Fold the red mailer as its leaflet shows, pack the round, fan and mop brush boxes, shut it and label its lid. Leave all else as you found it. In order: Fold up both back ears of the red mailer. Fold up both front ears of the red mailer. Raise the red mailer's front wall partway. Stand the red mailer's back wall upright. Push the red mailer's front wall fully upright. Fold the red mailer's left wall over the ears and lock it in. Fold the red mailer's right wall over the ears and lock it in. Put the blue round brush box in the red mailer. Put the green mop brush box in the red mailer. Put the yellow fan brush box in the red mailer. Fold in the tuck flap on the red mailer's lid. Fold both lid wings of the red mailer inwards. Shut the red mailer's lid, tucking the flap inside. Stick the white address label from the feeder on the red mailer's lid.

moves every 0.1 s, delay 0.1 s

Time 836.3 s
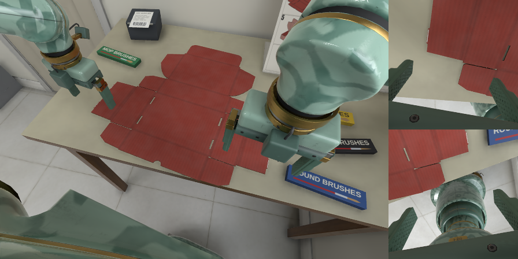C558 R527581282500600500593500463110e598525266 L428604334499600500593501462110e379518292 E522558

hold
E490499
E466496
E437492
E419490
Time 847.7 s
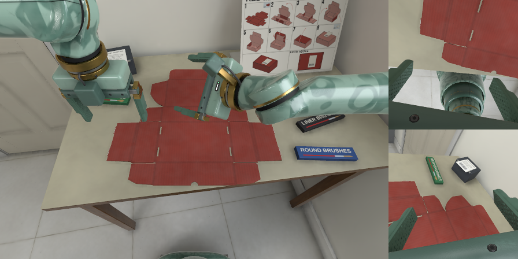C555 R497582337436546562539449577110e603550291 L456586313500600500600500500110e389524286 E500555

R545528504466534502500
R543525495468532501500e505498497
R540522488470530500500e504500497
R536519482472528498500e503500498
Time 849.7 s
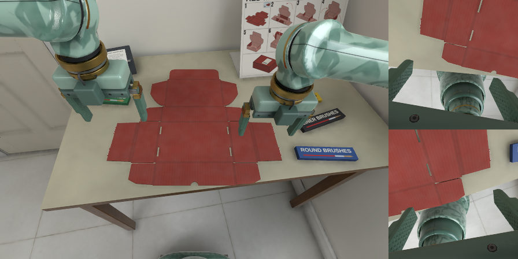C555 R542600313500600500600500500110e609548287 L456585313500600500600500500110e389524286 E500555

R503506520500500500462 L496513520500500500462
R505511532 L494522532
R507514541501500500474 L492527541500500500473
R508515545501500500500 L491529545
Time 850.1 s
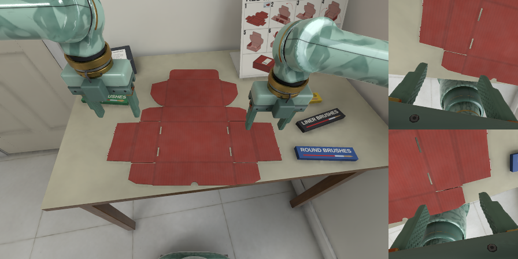C555 R543603323500600499600500500058e606551289 L454592323500600500600500500058e391530290 E500555

R508515546501500500474 L491529545501500500474
R508515545 L491530545
R508517545501500500480e477515511 L491531545501500499481
R508521542 L491534543
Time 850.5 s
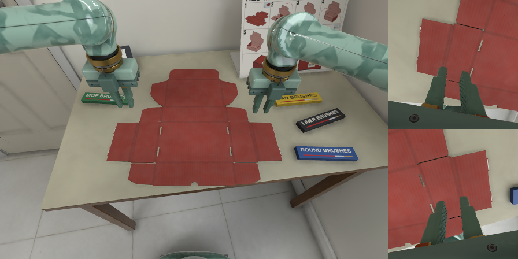C555 R547610343500600499600500500006e598556293 L450605342500600499600500500005e398540295 E500555

R508526537 L491536539
R508530528 L491537530
R507531518 L493535520
R505524510 L495526512
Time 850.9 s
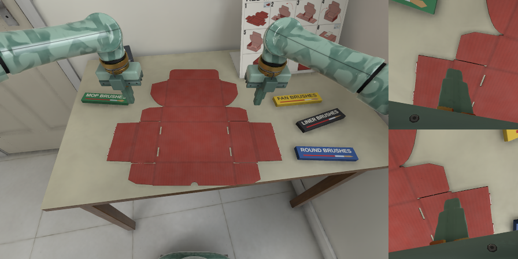C555 R550621357500600499600500500000e589563296 L446621356500600499600500500000e407550298 E500555

R503514505 L497517507
R501506502
L500502500
hold
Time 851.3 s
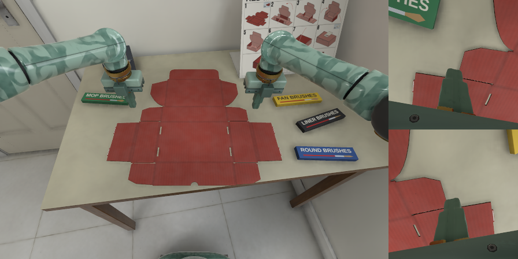C555 R551627359500600500600500500000e587565296 L445627359500600499600500500000e409553299 E500555

hold
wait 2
L500498500
hold
hold
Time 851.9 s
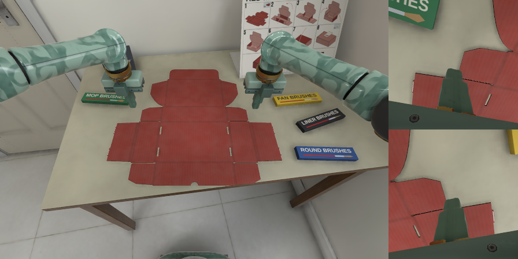C555 R551627359500600500600500500000e587565296 L445627359500600500600500500000e409553299 E500555

hold
R500509501 L500511500
R500519502500499500500 L499522501
R500523502 L499527501
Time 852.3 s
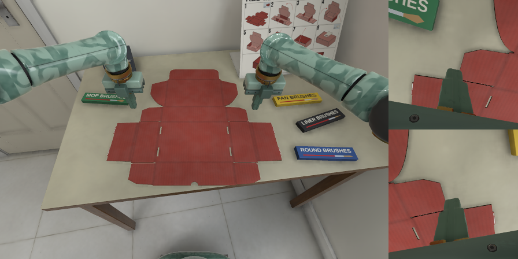C555 R551631359500600500600500500000e585567296 L444632359500600499600500500000e410556299 E500555

R500520502 L499523501
R500515500 L500517500
R499510500 L500511500
R499508500 L500508500
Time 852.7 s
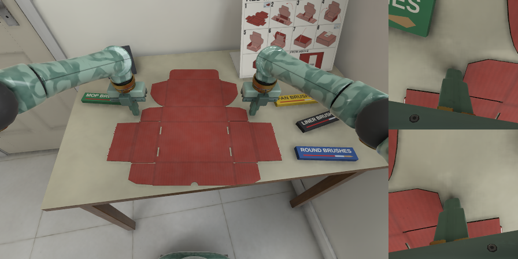C555 R551638360500600500600500501000e582570296 L444640360500600499600500500000e413561299 E500555

R499507500 L501507499
R497506499 L504506499
R493506499 L508506499
R490506499 L511506499
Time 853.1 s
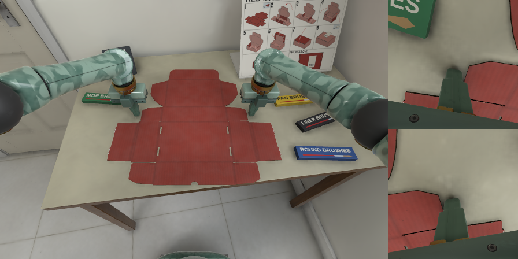C555 R551639361501600500600499501000e581570297 L444640360499600500600501500000e414561300 E500555

R487506499 L513506499
L511506499
hold
hold
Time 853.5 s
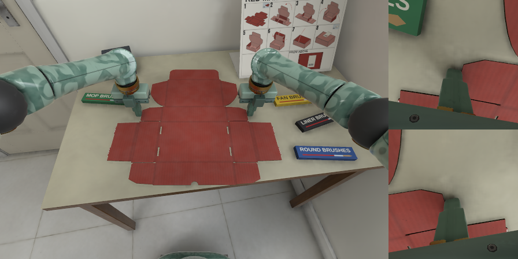C555 R549639361502600500600498500000e580570297 L446640360498600500600502500000e415561300 E500555

hold
R492503500 L505503500
R493500500 L504500500
R493499500 L504498500
R494497500 L504497500
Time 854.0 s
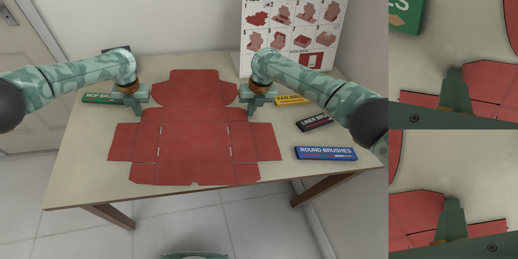C555 R549639360501600500600499501000e580570297 L446640360499600500600501500000e415561299 E500555

R494494499 L504494499
R494492499 L505492499
R494490499 L506489499
R493488499 L507488499
